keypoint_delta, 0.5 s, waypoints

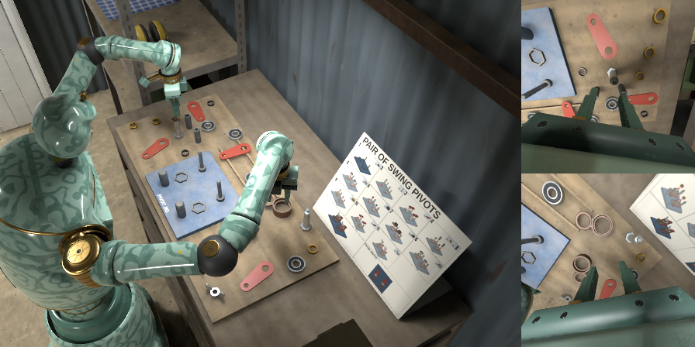R 38 1054 831, 6 100 7, 99 -5 -15, 38. L -288 1076 1228, 0 100 0, -15 0 99, 38. Base. Camera 1233, -1 75 66, 100 1 0

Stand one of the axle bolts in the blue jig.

R580550510524496537493502474 L487536511503499500498499499 B500500500
